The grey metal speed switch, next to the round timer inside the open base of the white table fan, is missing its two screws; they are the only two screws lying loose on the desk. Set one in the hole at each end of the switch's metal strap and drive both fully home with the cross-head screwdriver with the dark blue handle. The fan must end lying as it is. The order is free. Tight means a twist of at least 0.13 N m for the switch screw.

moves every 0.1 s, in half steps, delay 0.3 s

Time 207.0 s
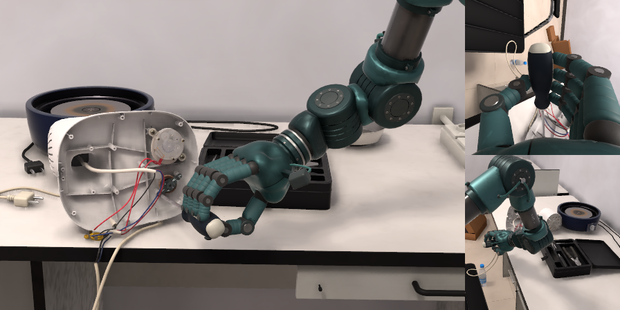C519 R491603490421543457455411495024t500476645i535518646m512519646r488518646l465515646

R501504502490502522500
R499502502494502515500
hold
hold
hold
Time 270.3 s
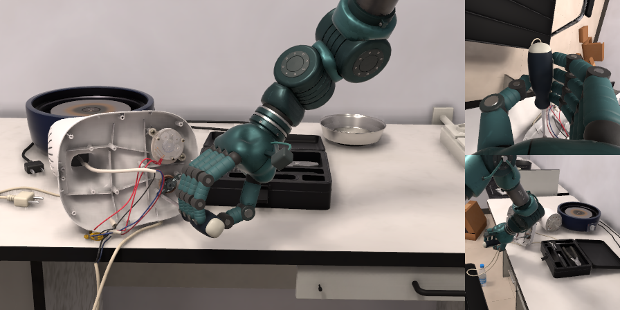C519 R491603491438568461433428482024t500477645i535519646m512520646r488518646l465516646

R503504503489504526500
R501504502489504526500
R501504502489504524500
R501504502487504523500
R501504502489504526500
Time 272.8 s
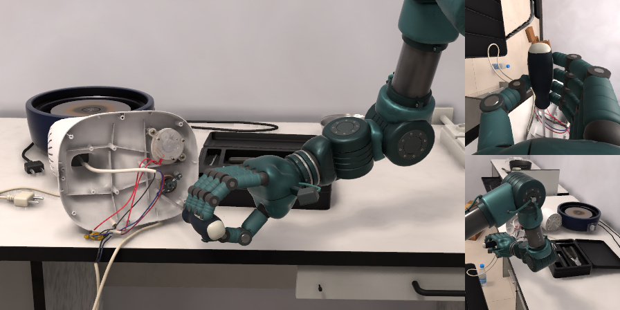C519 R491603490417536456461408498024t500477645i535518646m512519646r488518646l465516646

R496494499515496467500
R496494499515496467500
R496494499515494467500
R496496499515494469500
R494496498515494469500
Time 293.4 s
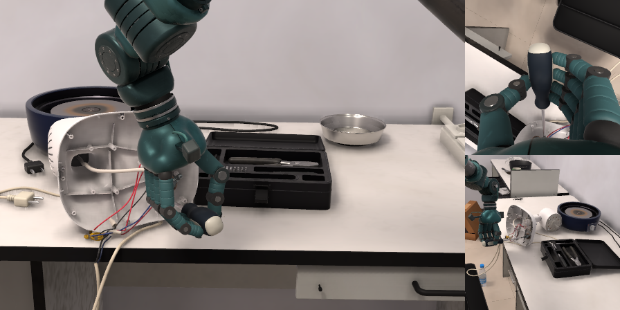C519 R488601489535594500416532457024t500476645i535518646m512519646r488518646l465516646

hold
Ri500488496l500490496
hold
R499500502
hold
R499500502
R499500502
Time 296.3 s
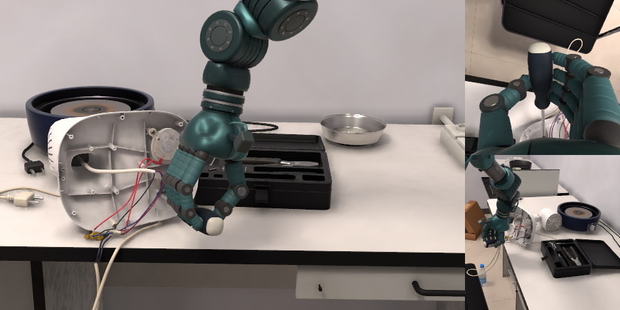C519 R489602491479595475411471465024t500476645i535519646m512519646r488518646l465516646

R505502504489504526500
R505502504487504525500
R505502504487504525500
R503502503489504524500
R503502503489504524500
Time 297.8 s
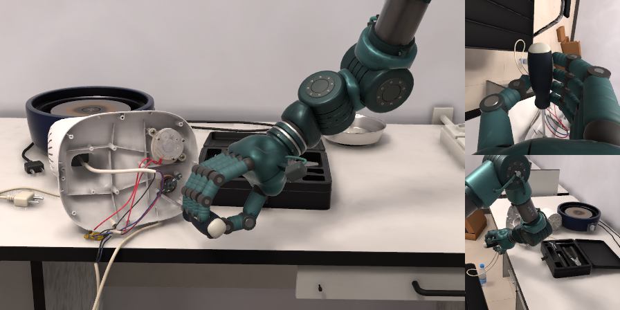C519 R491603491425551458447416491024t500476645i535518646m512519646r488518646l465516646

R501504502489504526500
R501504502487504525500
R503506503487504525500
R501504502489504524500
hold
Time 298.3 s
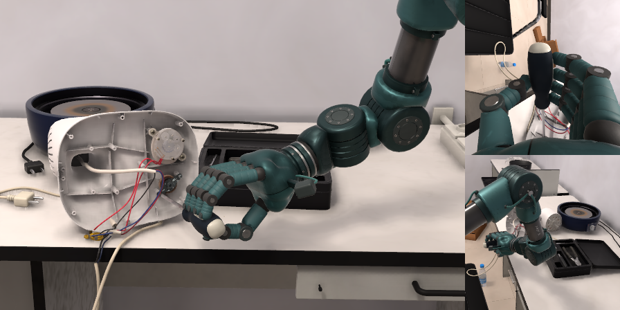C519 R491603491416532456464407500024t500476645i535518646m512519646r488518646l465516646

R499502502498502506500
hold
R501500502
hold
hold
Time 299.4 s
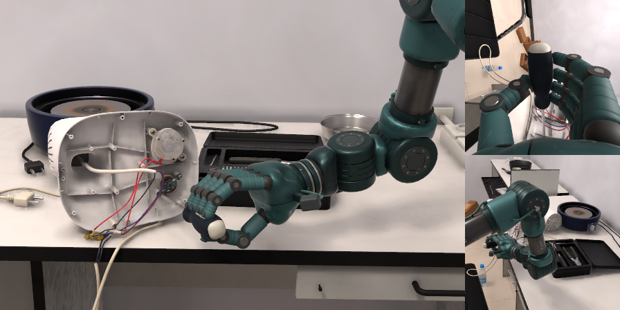C519 R492604491412521457474403505024t500476645i535518646m512519646r488518646l465516646

R499498498507496481500
R499494498514496473500
R498492499515496467500
R498494501515494467500
R496494501515494467500
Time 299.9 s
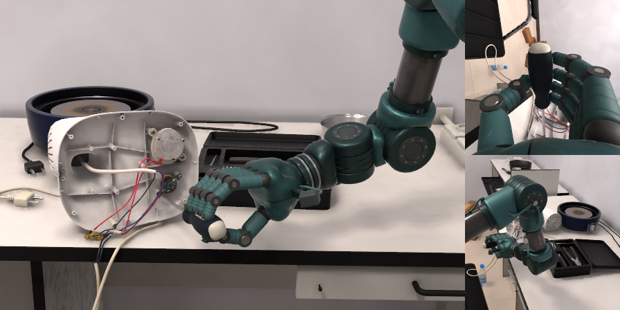C519 R492603491417536457461408498024t500476645i535518646m512519646r488518646l465516647

R496494499515494467500
R496492499515494467500
R496494499515494467500
R496494499515496467500
R494494498515496467500
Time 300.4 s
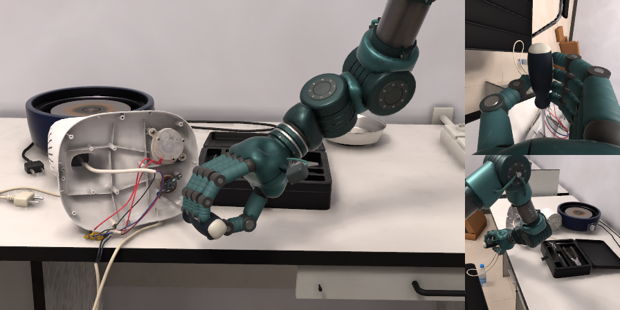C519 R491603491432561459439422486024t500476645i535518646m512519646r488518646l465516647

R494494498515494467500
R494496498517494467500
R494496498517494467500t500528488m500486495l500490496
R495496496515494469500
R494496498515496467500
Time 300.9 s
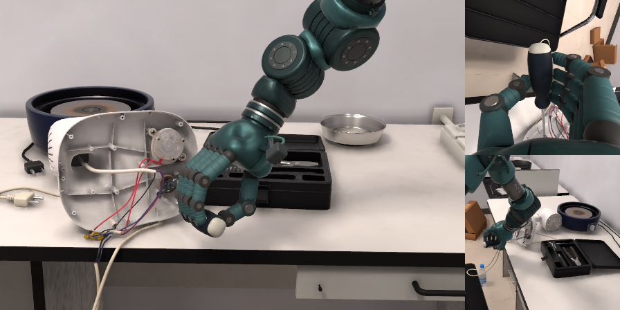C519 R490602490455583466420446473024t500476645i535518646m512519646r488518646l465516647

R494496498515496467500
R494498498515494467500
R495500496515494467500
R493498496517494467500
R493498496515494467500
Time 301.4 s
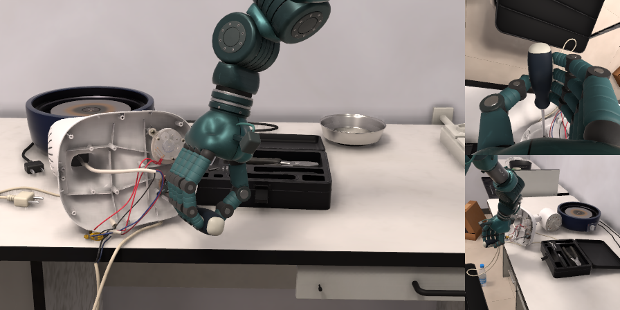C519 R490602490483596476410475464024t500476645i535518646m512519646r488518646l465516647

R494500498515494467500
R492502498515494467500
R493502496515494467500
R493502496515494467500
R495502496517494467500
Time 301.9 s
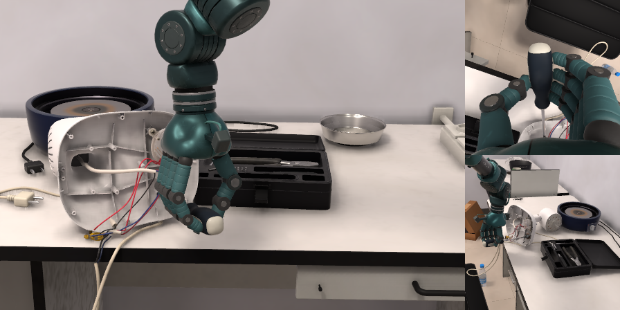C519 R489601490515598490410510458024t500476645i535518646m512519646r488518646l465516647

R495502496514496473500
hold
hold
hold
R500500500
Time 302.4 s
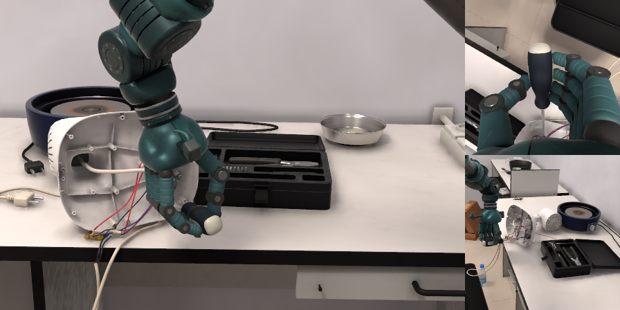C519 R488601489535594500415532457024t500476645i535518646m512519646r488518646l465516647

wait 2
R498498499
hold
R498500501
hold
R499500502
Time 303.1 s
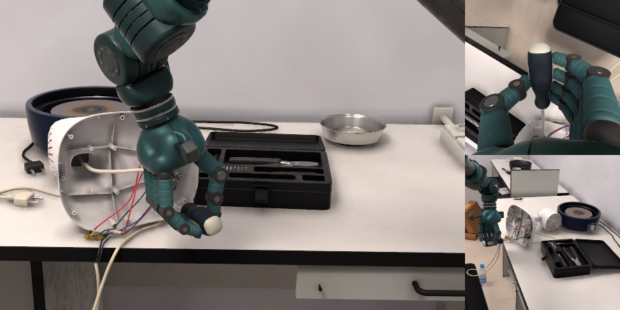C519 R488601489535594501415532457024t500476645i535518646m512519646r488518646l465516647

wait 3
R499500502
R499500504
R501500504495500509500
R503498505493502519500
R505496505489504524500
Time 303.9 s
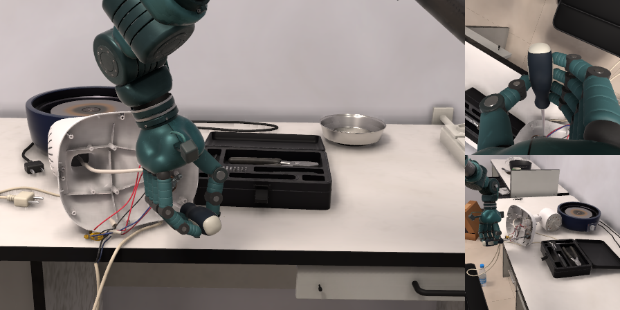C519 R488602490535594501415532457024t500476645i535518646m512519646r488518646l465516647

R503498503489504524500
R503498503489504524500
R503498505489504524500
R505498505489504526500
R505500504489504526500
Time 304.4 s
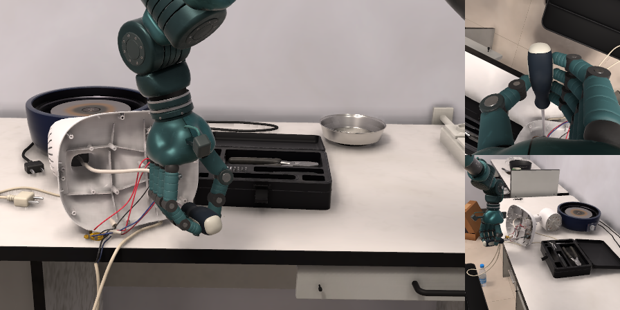C519 R488601490520598493411515458024t500476645i535518646m512519646r488518646l465516647

R505500504487504525500
R503498503487504525500
R503498503489506526500
R503500503489506526500
R505500504489504526500
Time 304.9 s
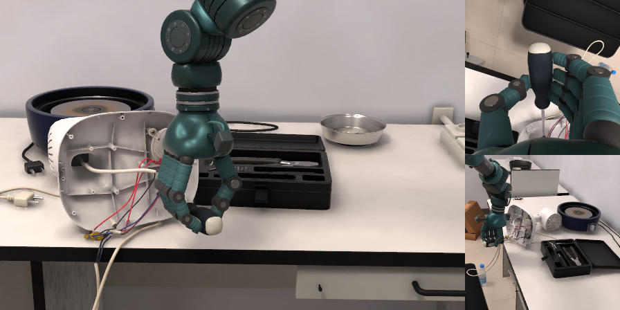C519 R489601491497598482409490461024t500476645i535518646m512519646r488518646l465516647

R505500504489504526500
R505500504489504524500
R503502503487504523500
R503502503487504525500
R505502504489504526500
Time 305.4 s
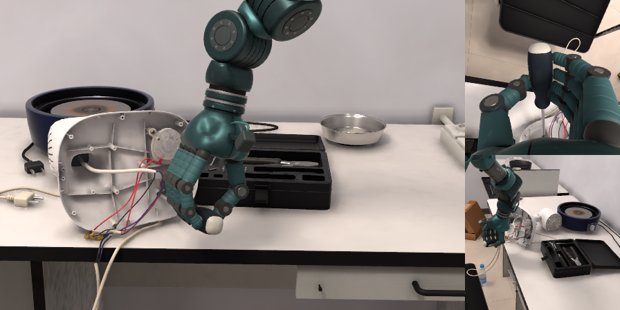C519 R489601491477594475411469466024t500476645i535518646m512519646r488518646l465516647

R505502504489504524500
R503502503489504524500
R503502503489504526500
R503502503489504526500
R505502504489504524500
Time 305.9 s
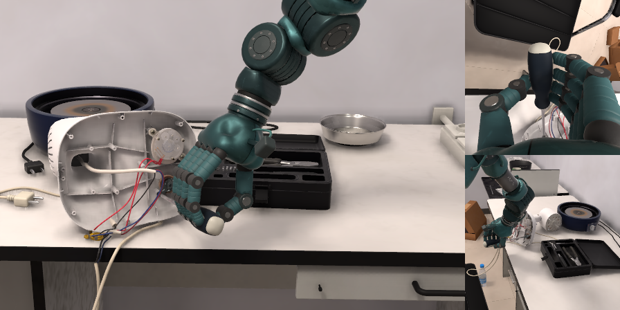C519 R490602491455583466420446473024t500476645i535518646m512519646r488518646l465516647

R503504503489504524500
R503504503489504524500
R503504503489504524500
R503502503489504524500
R503504503489504524500
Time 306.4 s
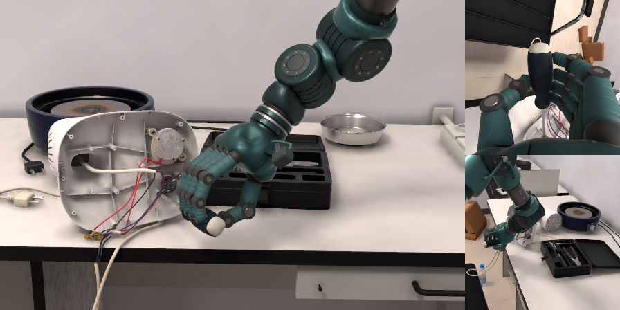C519 R491602491439569461432430481024t500476645i535518646m512519646r488518646l465515646

R503504503489504524500
R501504502489504524500
R503504503489504524500
R503506503489504524500
R501506502489504524500
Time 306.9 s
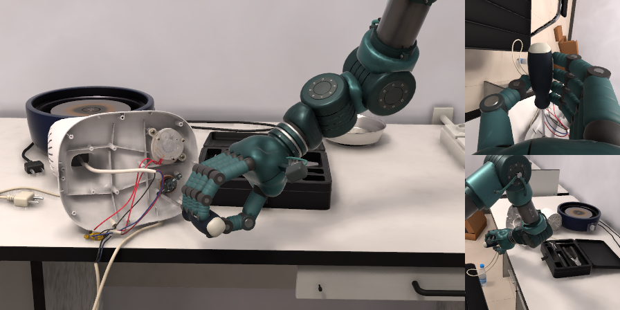C519 R491603491424549457449414492024t500476645i535518646m512519646r488518646l465516646

R501504502489504526500
R501504502489504526500
R501504502490504522500
R499504502494502515500
hold
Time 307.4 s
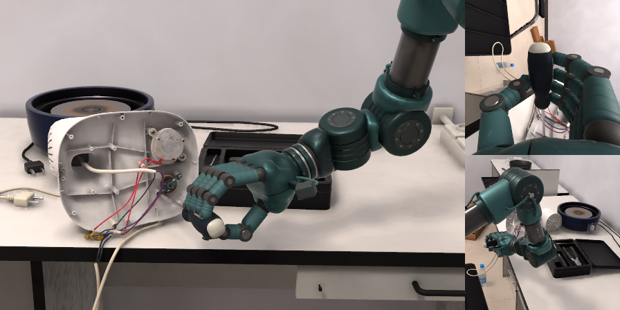C519 R492603492415530456466406501024t500476645i535518646m512519646r488518646l465516646

hold
hold
R500500500
R501500496
hold
R501498496501500498500
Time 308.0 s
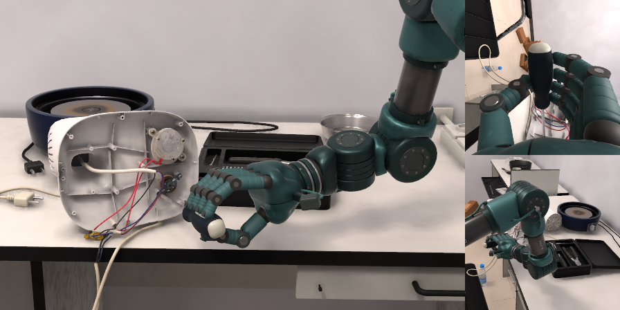C519 R492604491412521456474403505024t500476645i535518646m512519646r488518646l465516646

R501496498506498487500
R499494498511496476500
R498494499515494469500
R496494499515494467500
R496494499515494467500
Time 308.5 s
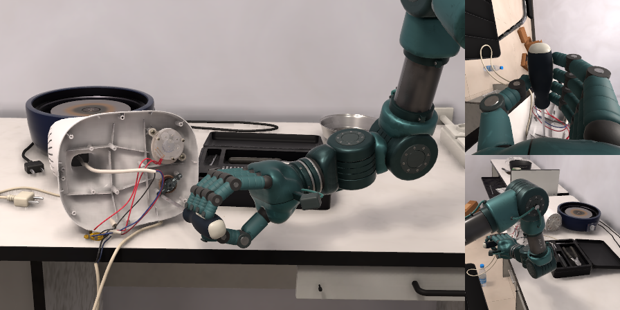C519 R492603491414527456469405502024t500476645i535518646m512519646r488518646l465516646

R498494499515496469500
R498494499515496467500
R496494499515494467500
R494494500515494467500
R494494498515494467500
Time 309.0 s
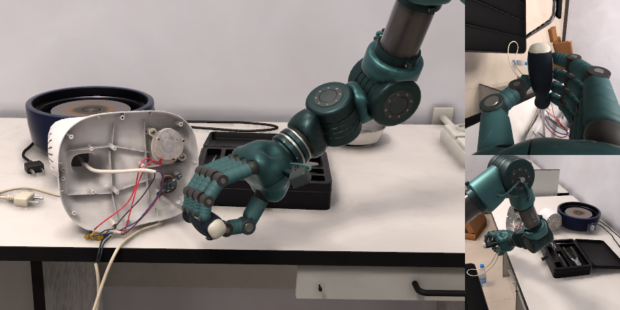C519 R491603490430558459441420487024t500476645i535518646m512519646r488518646l465516646

R494494498515494467500
R494496498515494467500
R494496498517496467500
R495496496517496467500
R495496496515494467500
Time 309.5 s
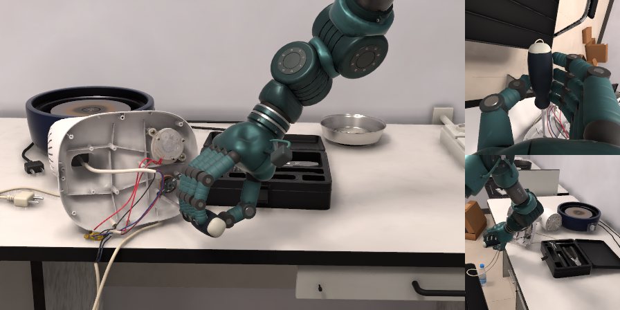C519 R490602490453581465422443474024t500476645i535518646m512519646r488518646l465516646

R494496498515494467500
R494498498515494467500
R492498498515494467500
R492500498515496467500
R493500496517496467500
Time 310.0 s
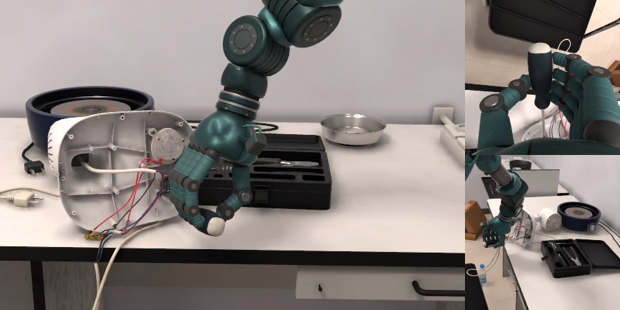C519 R490601490477594474411469465024t500476645i535518646m512519646r488518646l465516646

R495500496517494469500
R495500496515494467500
R495502496515494467500
R493502496515494467500
R492502498515494467500
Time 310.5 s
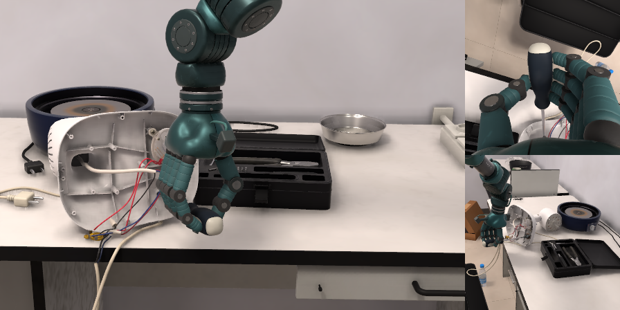C519 R489601490506599487409500459024t500476645i535518646m512519646r488518646l465516646

R493502496515494469500
R495502496510496480500
R499502498505498491500
hold
hold
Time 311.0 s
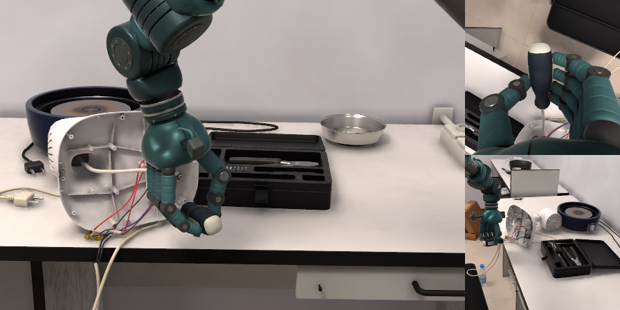C519 R488601489533594500415530457024t500476645i535518646m512519646r488518646l465516646

hold
R499500502
hold
R499500502
hold
R499500502
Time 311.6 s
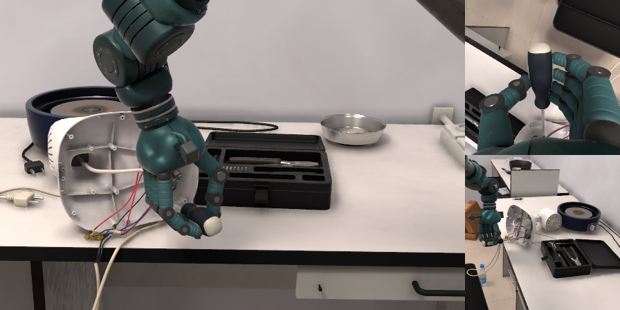C519 R488602489535593501416532457024t500476645i535518646m512519646r488518646l465516646

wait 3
R499500502
R499500504499500502500
R499498504495502509500
R501498504493504519500
R503498505489504524500
R505498505489504524500
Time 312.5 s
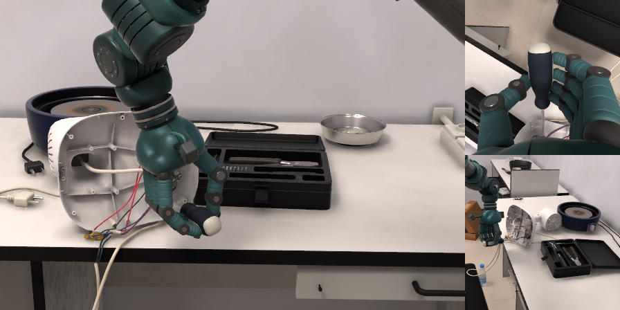C519 R488602490535594500415531457024t500476645i535518646m512519646r488518646l465516646

R505498505489504524500
R503498503489504526500
R503498503489504526500
R503498503487504525500
R505498505487504525500
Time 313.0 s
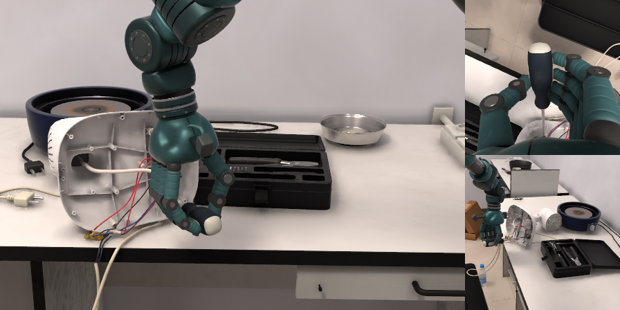C519 R488602490516598491410511458024t500476645i535518646m512519646r488518646l465516647

R505498505489504526500
R503500503489504526500
R503500503489504526500
R505500504489504526500
R505500504487504523500
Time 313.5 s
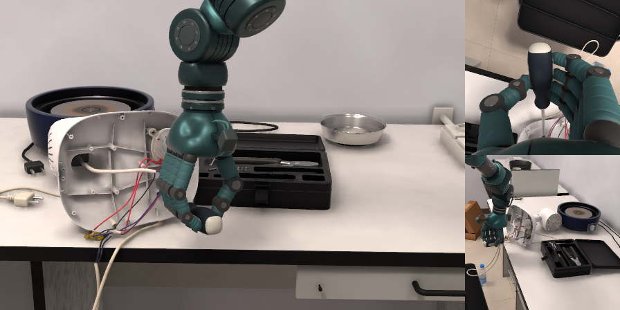C519 R489601491492598481409485462024t500476645i535519646m512519646r488518646l465516647

R503500503487504525500
R503502503489504526500
R503502503489504524500
R505502504489504524500
R503502503489504526500
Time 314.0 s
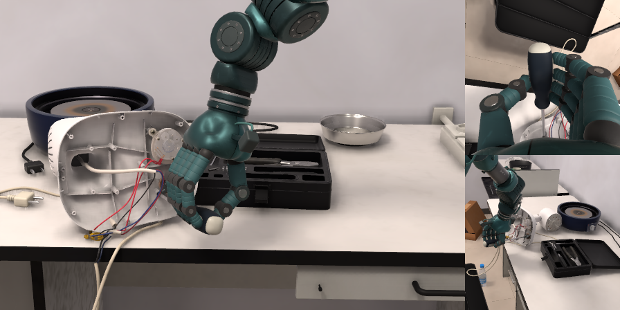C519 R489601491471591472413462467024t500476645i535519646m512519646r488518646l465516646

R503502503489504526500
R503502503489504526500
R503502503489504524500
R503502503489504524500
R503502503487504525500
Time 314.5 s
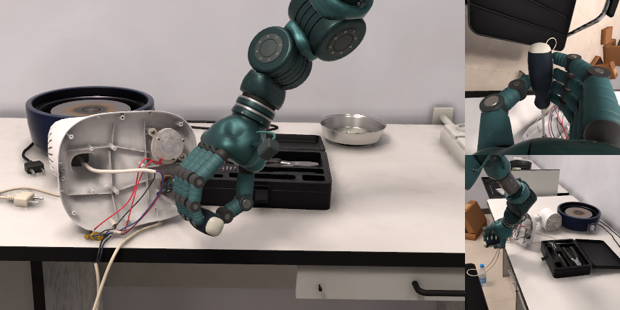C519 R490602491453582466421444474024t500476645i535519646m512519646r488518646l465516646

R503502503489504526500
R505504504489504526500
R503504503489504526500
R503504503489504526500
R503504503489504524500
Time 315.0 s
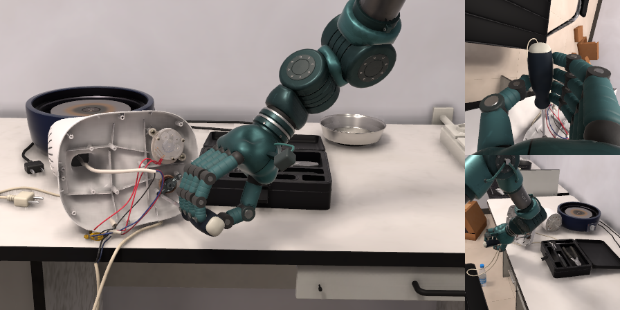C519 R490602491436566460434427483024t500476645i535519646m512519646r488518646l465515646

R501504502489504524500
R501504502489504524500
R501504502489504526500
R503504503489504524500
R501506502489504524500
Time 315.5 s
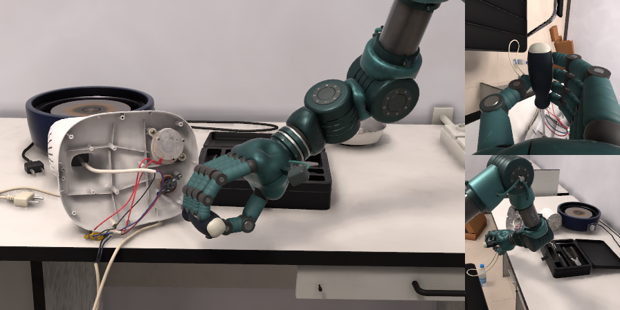C519 R491603491422545457453412494024t500476645i535518646m512519646r488518646l465515646

R501504502489504524500
R501504502489504524500
hold
hold
R499500502499500502500
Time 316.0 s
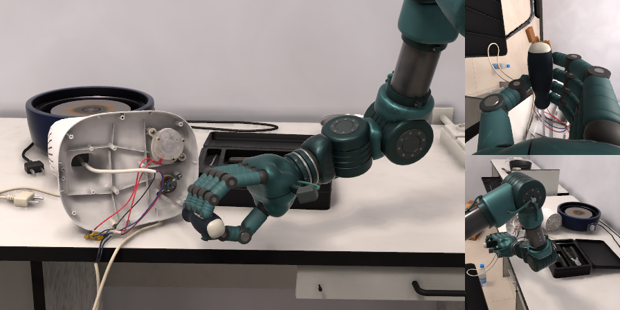C519 R491603491414526456470405503024t500476645i535518646m512519646r488518646l465515646

hold
hold
hold
R502500501
R503498497
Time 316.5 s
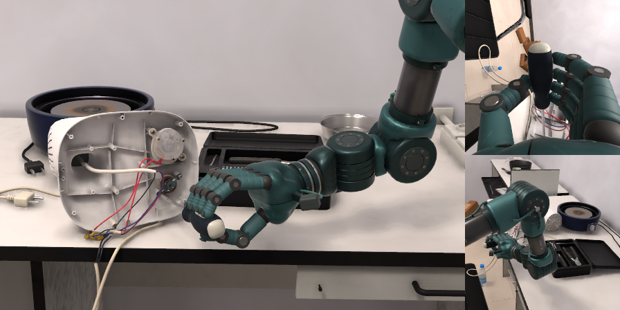C519 R491604491412521456475403505024t500476645i535518646m512519646r488518646l465515646

R501498496
R499498496501500498500
R499498498506498487500
R498496499511496476500
R498492499515494469500
R498494499515494467500
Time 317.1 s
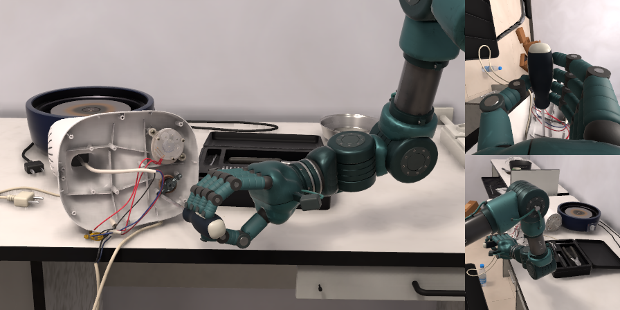C519 R492604491413524456471404504024t500476645i535518646m512519646r488518646l465515646

R498494499515494467500
R496494499515496467500
R496494499515496467500
R496494499515494467500
R496494499515494467500
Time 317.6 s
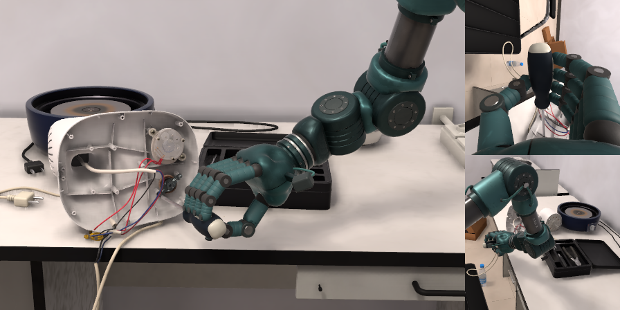C519 R491603491425550457448415491024t500476645i535518646m512519646r488518646l465515646

R494494498515494467500
R494494498515494467500
R494496498517494467500
R494496498517496467500
R494496498515496469500
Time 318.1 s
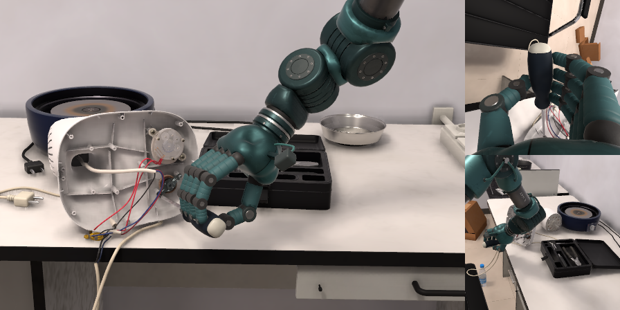C519 R491602490448577463425438477024t500476645i535518646m512519646r488518646l465516646

R494496498515494467500
R494496498515494467500
R493498496515494467500
R495500496515494467500
R493498496517494467500
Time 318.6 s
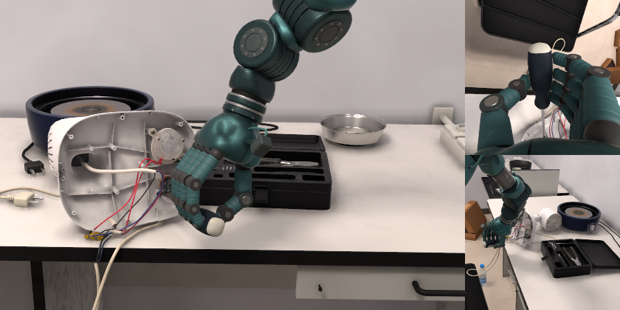C519 R490602490472592472413463467024t500476645i535518646m512519646r488518646l465516646

R492498498517496467500
R492500498515494467500
R495502496515494467500
R495502496515494467500
R493500496515494467500
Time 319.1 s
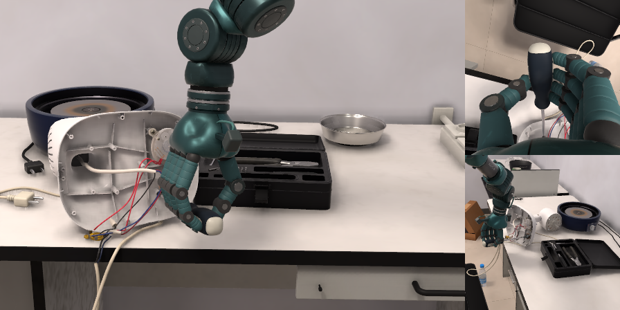C519 R489601490501599484408494460024t500476645i535518646m512519646r488518646l465516646

R493502496515494467500i500489496r500490496l500489495
R495504496515494469500
R497504497510496480500
hold
R499500502502500499500
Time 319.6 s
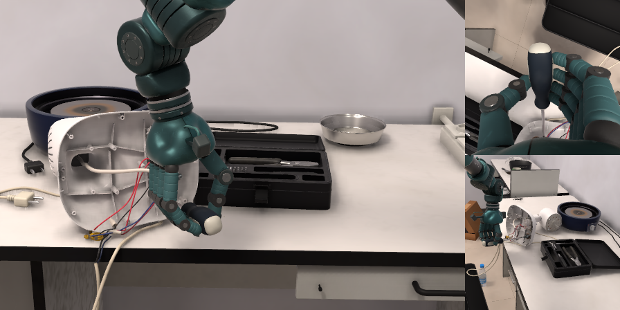C519 R488601489532595499414528457024t500476645i535519646m512519646r488518646l465515646

hold
R500500500
R500502500
R500502500
hold
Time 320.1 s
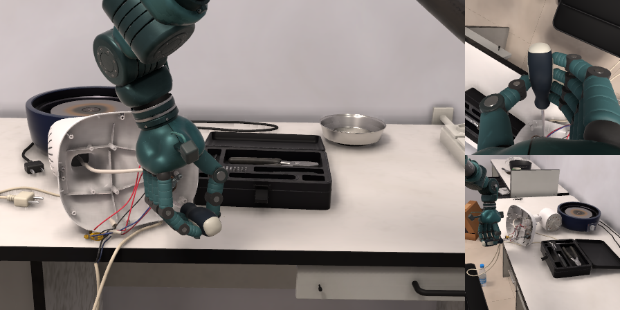C519 R488602489535594501416532457024t500476645i535519646m512519646r488518646l465515646

R499500502
hold
R499500502
R499500502
hold
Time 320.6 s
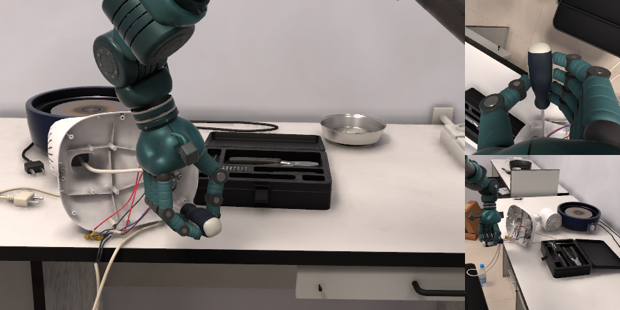C519 R488602489535594501416532457024t500476645i535519646m512519646r488518646l465515646

hold
Rr500490497l500490496
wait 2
R499500502
R499500502499500502500
R501500502495502509500
R503500503491502516500
R505498505490504522500
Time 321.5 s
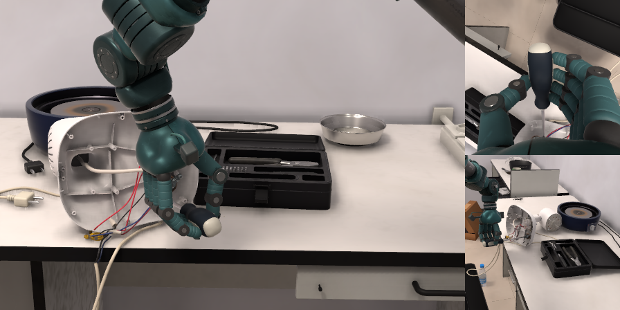C519 R488602490535594501415532457024t500476645i535519646m512519646r488518646l465516646

R503498503489504524500
R503498503489504526500
R503500503489504526500
R503498505489504524500
R503498503487504523500
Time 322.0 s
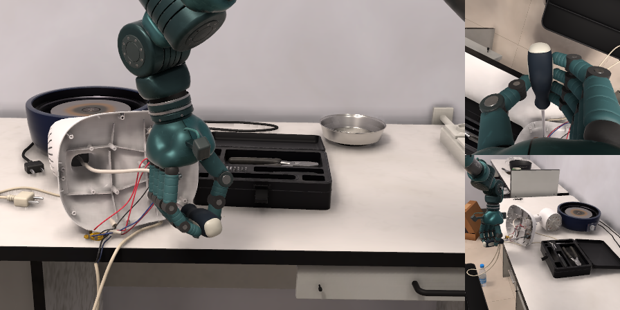C519 R488602490520598493411515458024t500476645i535519646m512519646r488518646l465516646

R503498503487504525500
R505500504489504526500
R505500504489504526500
R503500503489504524500
R503500503487504523500
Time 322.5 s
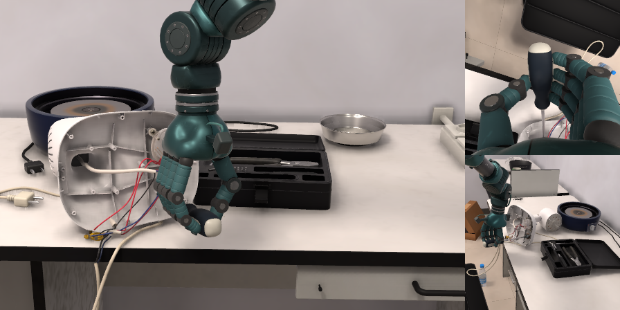C519 R488602490498599483408491461024t500476645i535519646m512519646r488518646l465516646

R503500503487504523500
R505500504489504526500
R505500504489504526500
R503502503489504524500
R503502503489504524500
